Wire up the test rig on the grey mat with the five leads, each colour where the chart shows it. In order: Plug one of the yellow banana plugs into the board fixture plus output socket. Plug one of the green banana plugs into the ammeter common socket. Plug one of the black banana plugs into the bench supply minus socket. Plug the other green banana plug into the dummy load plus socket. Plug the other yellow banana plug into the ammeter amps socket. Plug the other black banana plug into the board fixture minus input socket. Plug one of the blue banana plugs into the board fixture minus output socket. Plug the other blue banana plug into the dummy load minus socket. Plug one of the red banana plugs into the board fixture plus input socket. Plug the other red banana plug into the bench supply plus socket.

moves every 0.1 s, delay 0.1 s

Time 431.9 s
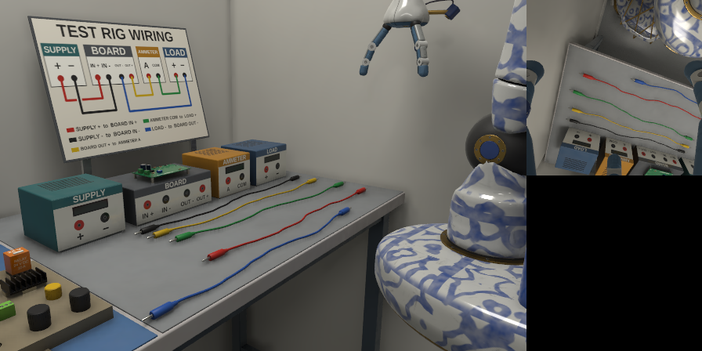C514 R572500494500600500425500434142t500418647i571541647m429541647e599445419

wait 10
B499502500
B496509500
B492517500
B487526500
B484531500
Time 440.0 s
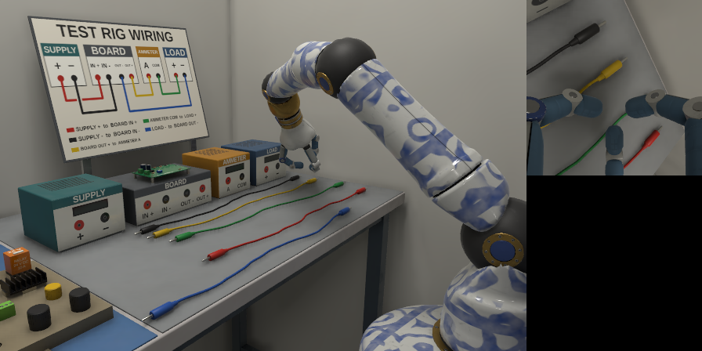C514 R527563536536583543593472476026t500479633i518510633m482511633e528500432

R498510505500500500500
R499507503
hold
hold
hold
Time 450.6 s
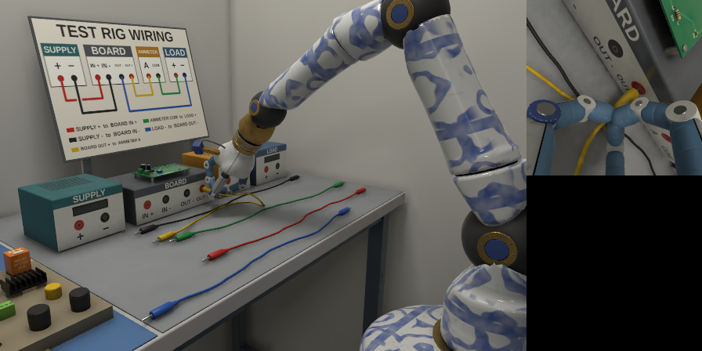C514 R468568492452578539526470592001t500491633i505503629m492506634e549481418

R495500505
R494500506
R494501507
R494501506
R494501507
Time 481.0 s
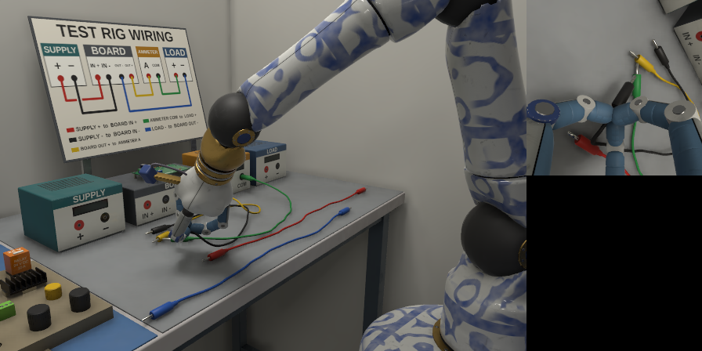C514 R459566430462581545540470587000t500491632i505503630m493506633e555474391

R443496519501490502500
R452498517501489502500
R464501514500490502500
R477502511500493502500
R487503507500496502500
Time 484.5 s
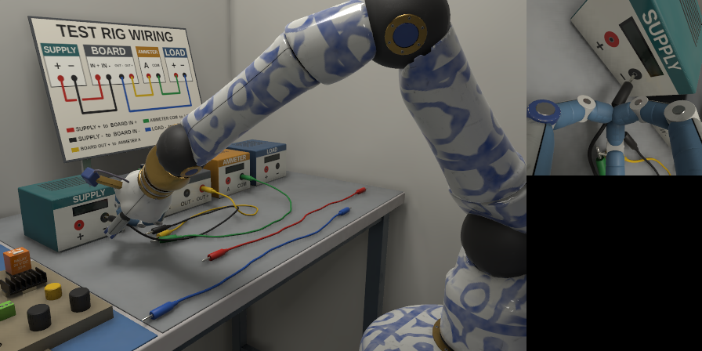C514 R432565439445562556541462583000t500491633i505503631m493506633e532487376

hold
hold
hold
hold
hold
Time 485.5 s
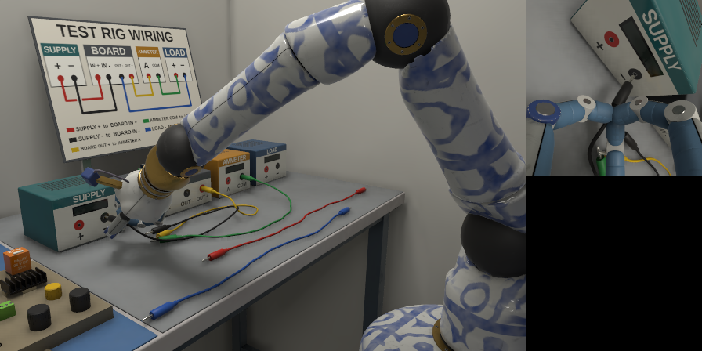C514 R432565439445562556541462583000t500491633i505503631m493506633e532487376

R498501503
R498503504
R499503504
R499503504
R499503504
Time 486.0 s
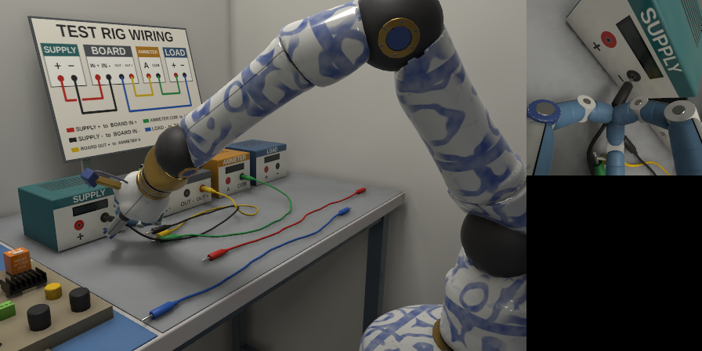C514 R431566441445562556541462583000t500491633i505503631m493506633e531487377

R498502504
R497500503
R496499503
R495499503t500507495i493496495m508494493
R494499504t500508495i492496494m509493492
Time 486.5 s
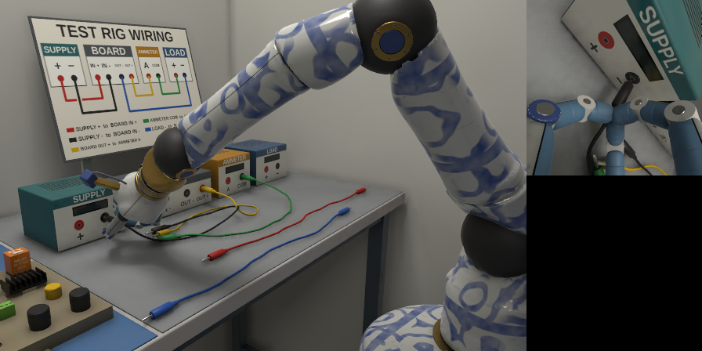C514 R430567442445562556541462583000t500491633i505503631m493505633e529488378

R494499504t500509494i491495493m511493491
R495499505i490495493
R494500506
R494500506m511492490
R493500506
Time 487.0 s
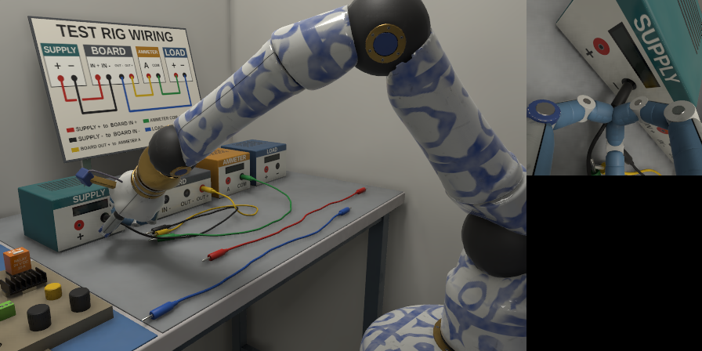C514 R428566443445562556541462583000t500491633i505503631m492505633e528489380

R494500506
R493500507
R492500508
R492501508500500501500
R492501508
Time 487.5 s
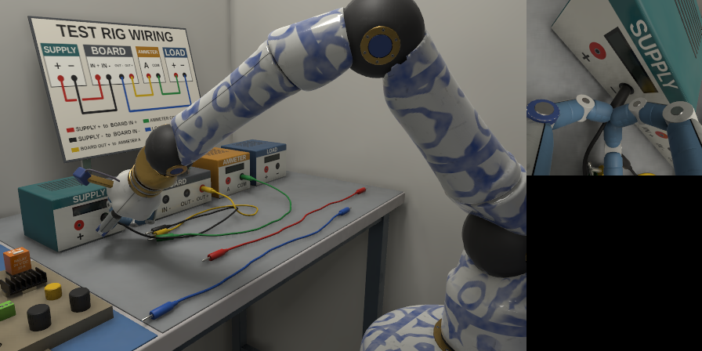C514 R427566444445562556541462583001t500490633i503502630m489505633e527489381

R492500508
R491501508
R492501508
hold
hold
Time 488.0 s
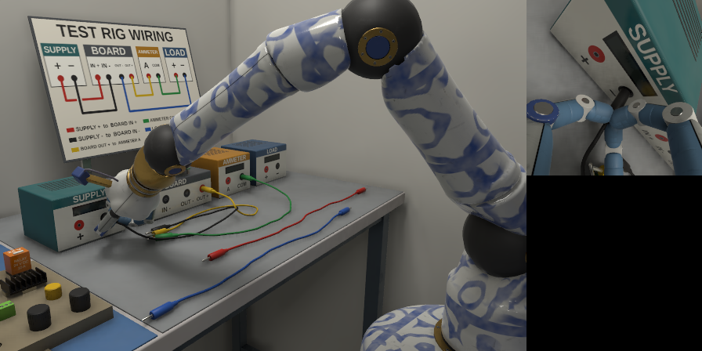C514 R426566444445562555541462583002t500490632i502503629m489506633e526490382

hold
hold
hold
hold
hold
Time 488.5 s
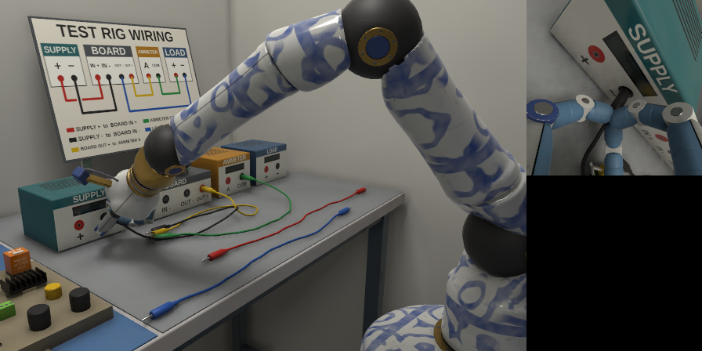C514 R426566444445562555541462583002t500490632i502503629m489506633e526490382

hold
hold
hold
hold
hold
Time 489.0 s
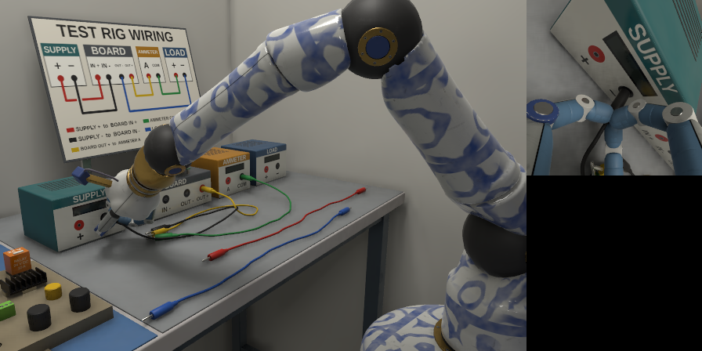C514 R426566444445562555541462583002t500490632i502503629m489506633e526490382

hold
hold
hold
hold
hold
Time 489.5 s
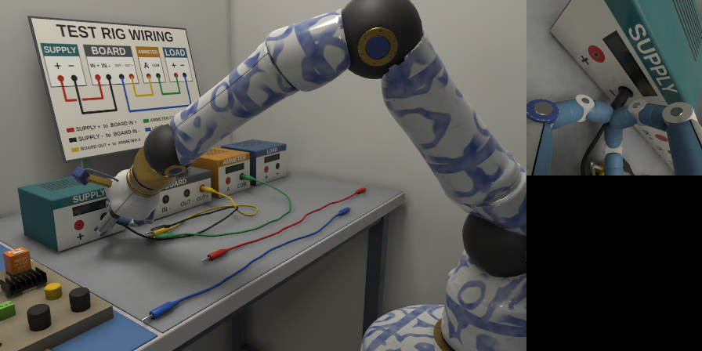C514 R426566444445562555541462583002t500490632i502503629m489506633e526490382

hold
hold
hold
hold
hold
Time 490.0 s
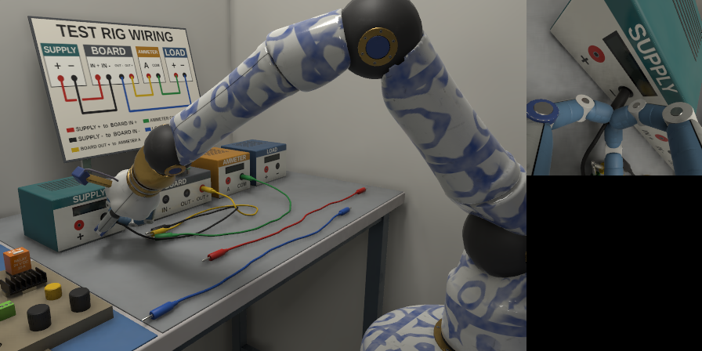C514 R426566444445562555541462583002t500490632i502503629m489506633e526490382

hold
hold
hold
hold
hold
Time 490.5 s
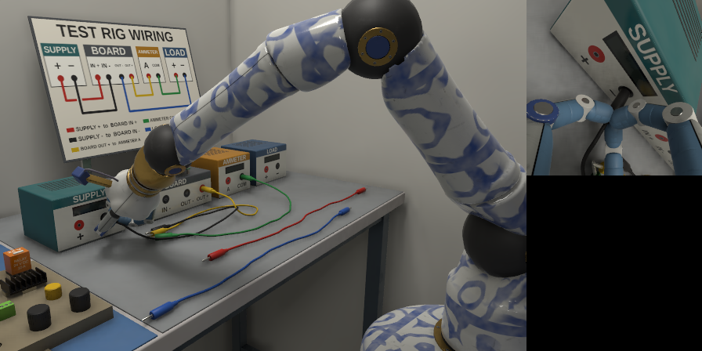C514 R426566444445562555541462583002t500490632i502503629m489506633e526490382

hold
hold
hold
hold
hold
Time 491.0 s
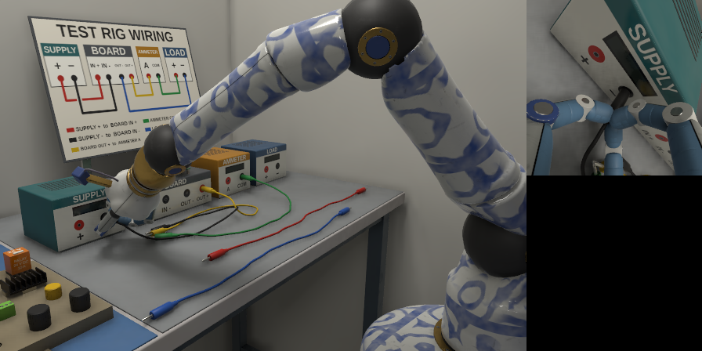C514 R426566444445562555541462583002t500490632i502503629m489506633e526490382

hold
hold
hold
hold
hold
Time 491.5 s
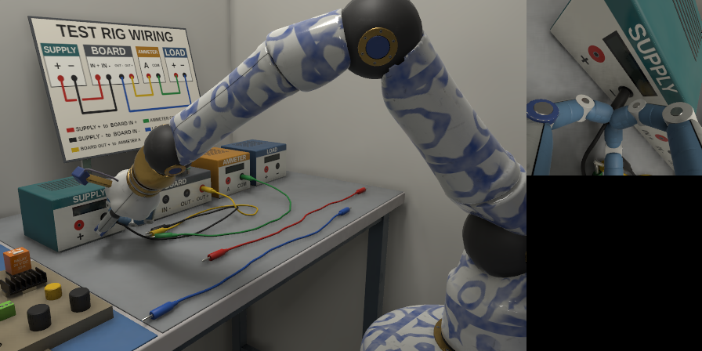C514 R426566444445562555541462583002t500490632i502503629m489506633e526490382

hold
hold
hold
hold
hold
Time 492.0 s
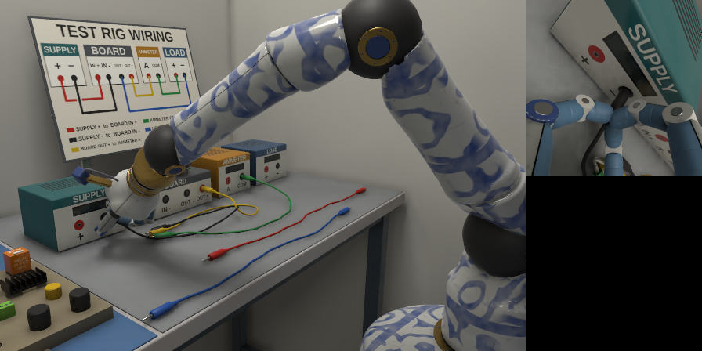C514 R426566444445562555541462583002t500490632i502503629m489506633e526490382

hold
hold
R498501505i494495496
R502501502t500506497i498498498m511495493
R502501501t500497499i508503501m501500497
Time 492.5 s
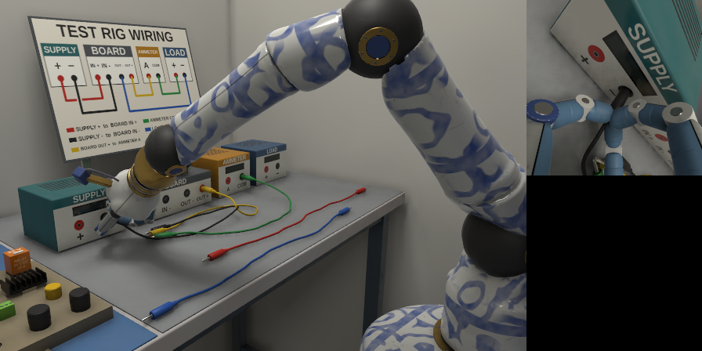C514 R426566444444562555541463583001t500490633i502502630m489506634e527490382

Rt500490500i514507503m493504499
R502499500t500489500i514508503m491505500
R503497498t500491501m491505501
R505495497t500497500m496503501
R508495499500499500500m499501500
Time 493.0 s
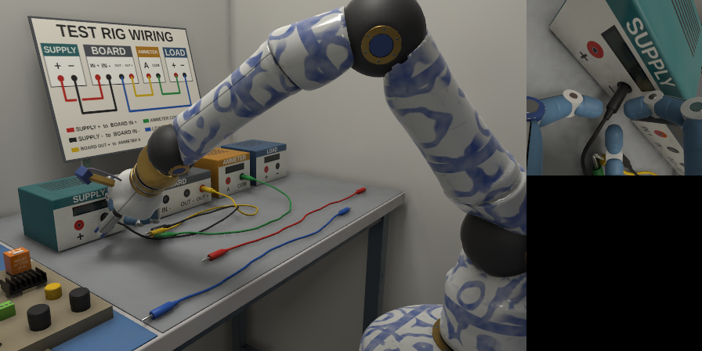C514 R428566444444562556541462583025t500479633i517510633m482510633e527489380

R516494503500496499500
R524494508499491498500
R529496511498485498500
R531499512497480497500
R526500510498482497500
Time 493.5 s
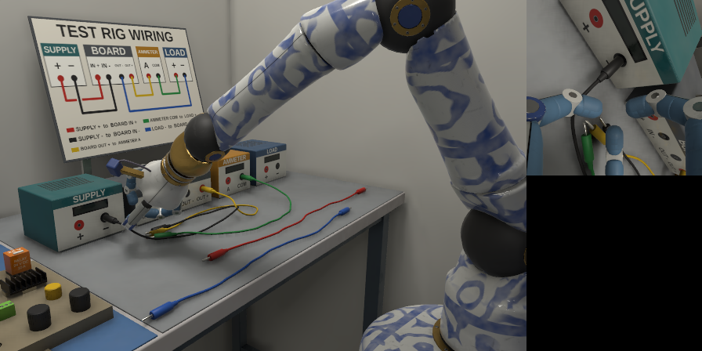C514 R438564447438564545526463589026t500479632i518511633m482511633e537482385

R518498508499487498500
R513501504499490498500
R513500505498491499500
R513500505498491499500
R512500505499490499500
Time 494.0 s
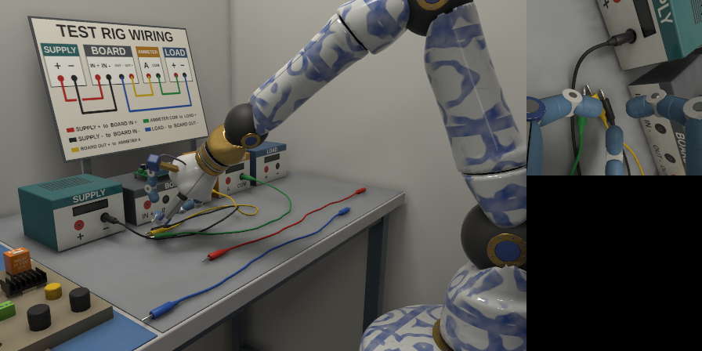C514 R447563450432567530505464593026t500479632i518511633m482511633e551477405

R513500506499489499500
R514500507499489498500
R515498507499489499500e530510542
R515498507499488499500e531513540
R520498509499484498500e538521550
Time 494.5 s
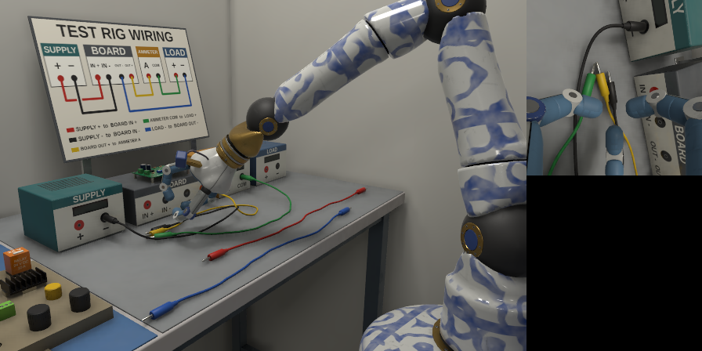C514 R454564452430569516486464592026t500479632i518511633m482511633e565479425

R526498512499479497500e548536563
R533498515499475497500e553549566
R535498516500474496500e548556559
R534499516500474496500e537554547
R534501516500474496500e526550536
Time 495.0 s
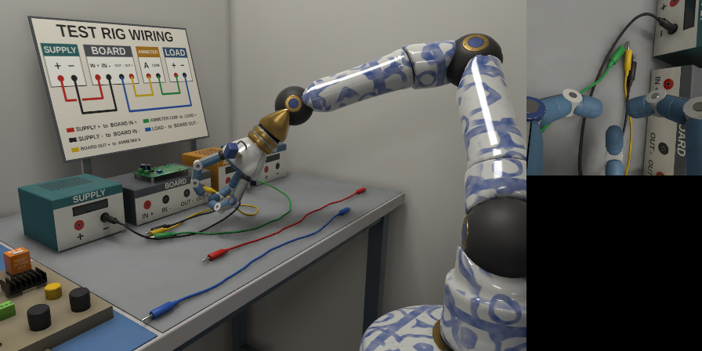C514 R469563458434574489449466579026t500479632i518511633m482511633e588497452

R534502515501473496500e517543528
R534502514502474495500e509535521
R533503513502474495500
R532505512502474496500
R526508509503474496500
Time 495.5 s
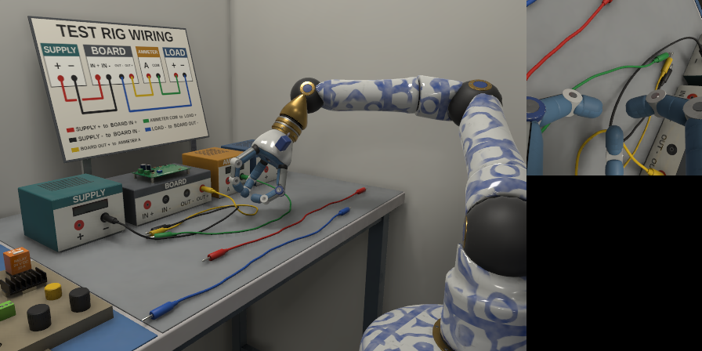C514 R488563464450579464417468546026t500479632i518511633m482511633e598517465

R520510505503474496500
R511511502503478496500
R504511499502483497500
R500508497501490497500
R499504498501496498500
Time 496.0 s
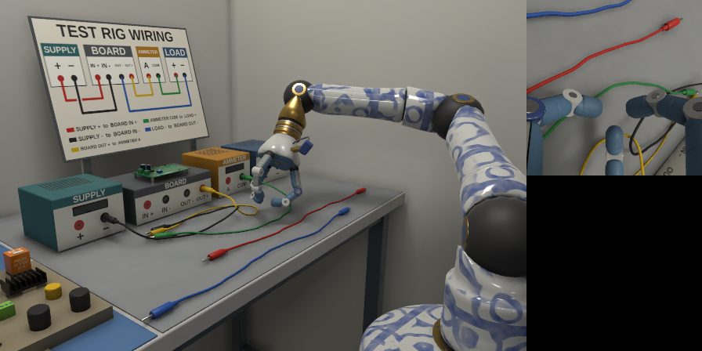C514 R496567466469582452405471510026t500479632i518511633m482511633e592524470

hold
R500500500
hold
R499502499
R498504496
R497508492500501500500
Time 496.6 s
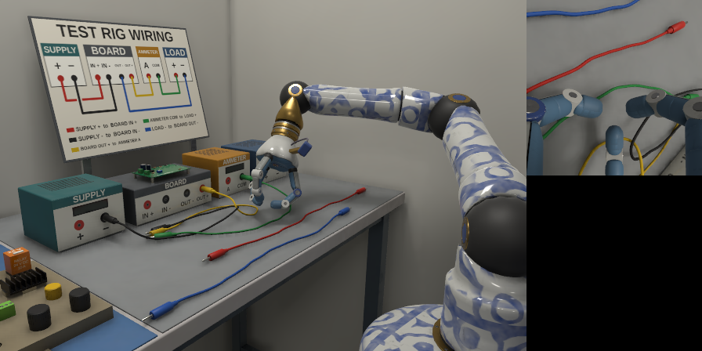C514 R496568466471583452404472508026t500479632i518511633m482511633e591524470

R495512489e501506502
R495514490499501500500
R495513491499501500500
R497509494500501499500
R498506496
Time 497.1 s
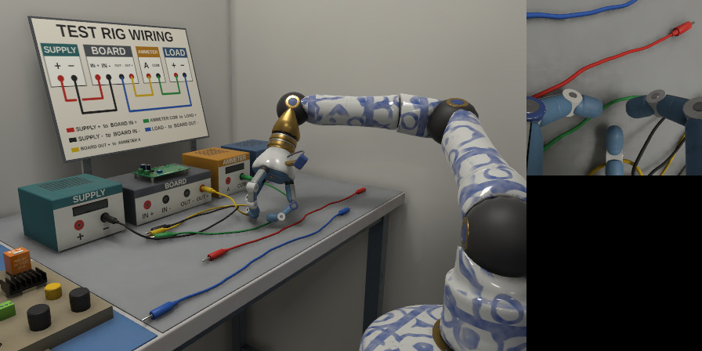C514 R493574461471583452405472510026t500479632i518511633m482511633e591526471

R499503499500501500500
hold
hold
hold
R500501499
R500502500
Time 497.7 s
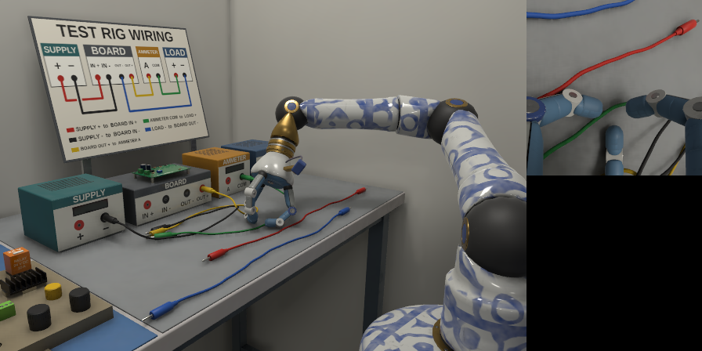C514 R493576460470583452405472511026t500479632i518511633m482511633e590526471

R500502500500499500500
hold
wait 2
R500501500
R500502500501501501500
hold
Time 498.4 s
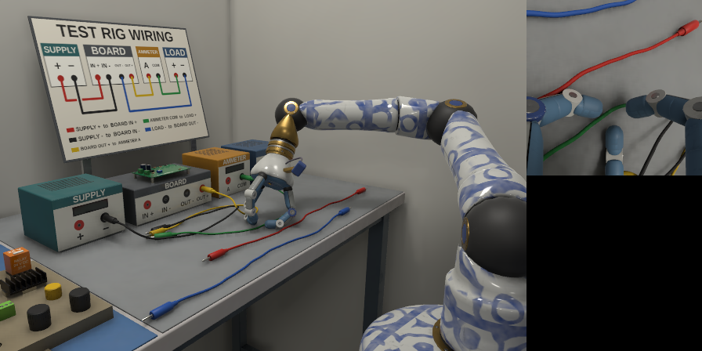C514 R493576460471583452404472510026t500479632i518511633m482511633e590527471

hold
hold
R500502500499500500500t500505501i496497500m504497500
hold
R500503500499500500500i496497500m504497500
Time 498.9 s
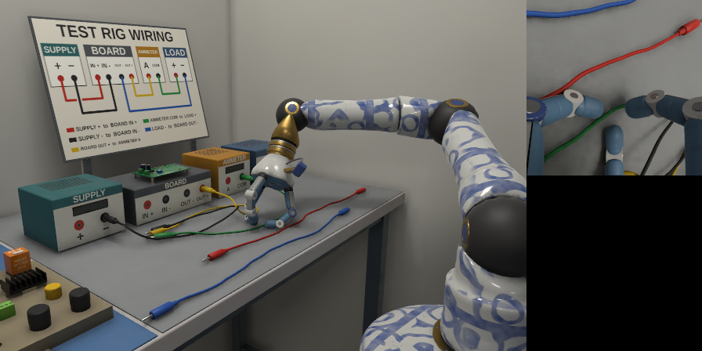C514 R493576460471583453405472511022t500481633i517510633m483510633e591527471

Rt500504500i495497500m505497500
R499503500t500504500i495497500
Rt500504500i495497500m504497500
Rt500505500i495497500m504497500
Rt500505500i495497500m504497500
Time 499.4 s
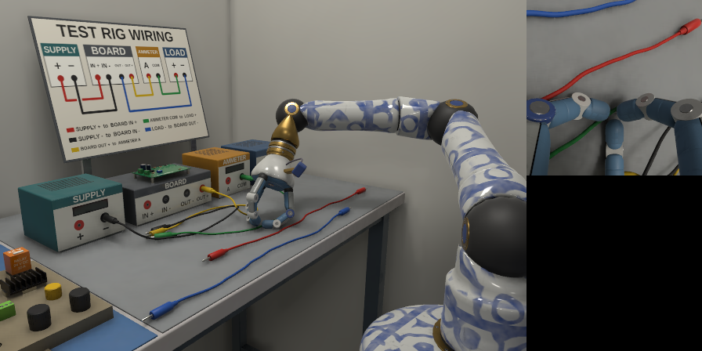C514 R493577460471583452404473511009t500487633i510505633m489507633e591527471

Rt500505500i495497500m504497500
R500502499t500505500m504497500
Rt500505499i496498499m505497499
Rt500506499i494497498m505497499
Rt500506499i494496498m505496499
Rt500507499m506496499
Ri494496497m506495498e497482493
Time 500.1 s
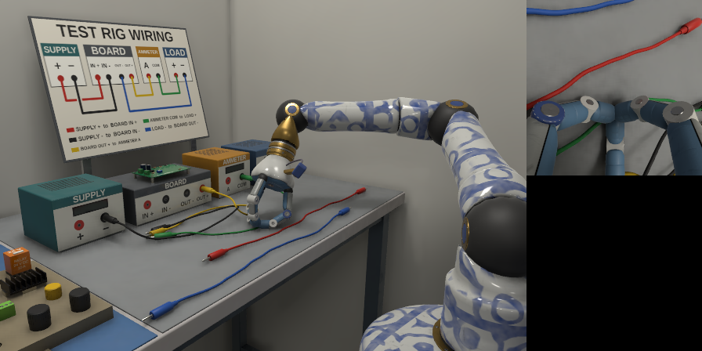C514 R493577460470583452405472511000t500493634i506504635m494505635e591527471

Rt500506495i492495493m506495494e493463485
Rt500509493i487492489m511492490e488454479
R499502499500499500500t500512490i483490485m514490486e484456477
R499502499t500512491i484490486m514490487e481460476
Re479464475
